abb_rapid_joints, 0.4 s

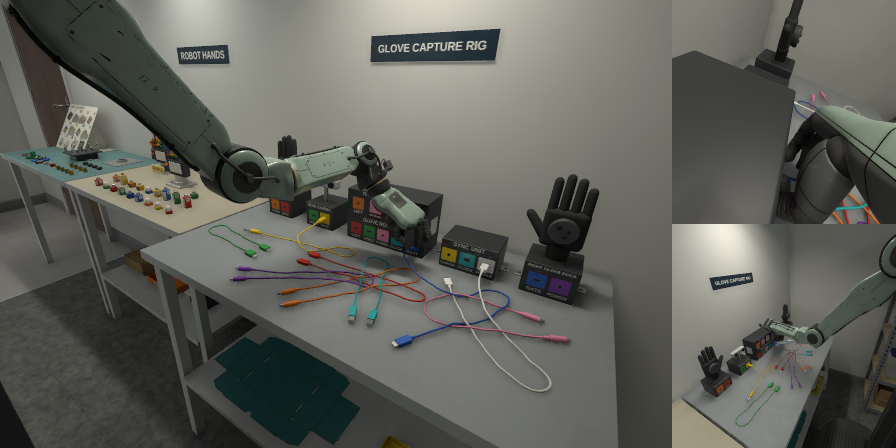R joints 11 32 60 -36 -79 96, 712 -236 51, 24 -2 -97, -15 -99 -2, 10, tips 22 36 129, 23 77 131, 8 53 90, -14 48 80. Torso joints 689. Base. Camera -71 -559 467, 74 53 -40, 59 -81 1
MoveAbsJ [10.6,31.7,60.2,-36.2,-79.5,95.6], vmax, fine, tool0;
g_MoveTo 10.2;
Set_thumb [22.2,35.6,128.7];
Set_index [23.3,77.2,130.9];
Set_middle [7.8,52.6,89.6];
Set_ring [-13.5,48.1,79.8];
Set_torso [688.9];
Set_base [0.0,0.0,0.0];

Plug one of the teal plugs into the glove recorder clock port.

MoveAbsJ [10.6,32.7,52.2,-37.2,-73.8,99.9], vmax, fine, tool0;
g_MoveTo 10.5;
Set_thumb [22.3,35.5,128.7];
Set_index [23.2,76.8,130.9];
Set_middle [8.2,52.3,89.1];
Set_ring [-13.5,48.1,79.9];
Set_torso [726.0];
Set_base [0.1,0.0,0.0];
